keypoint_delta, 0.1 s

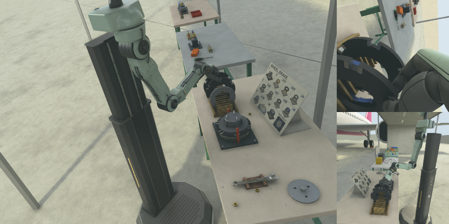R 178 944 1691, 64 76 8, -9 -3 100, 2, tips 20 41 148, 21 72 149, 8 53 88, -13 49 78. Base. Camera 1156, -11 56 82, 98 19 0

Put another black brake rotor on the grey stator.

R500505500501501495500500506t500495502i499503502m500500501r500500501 B500500500
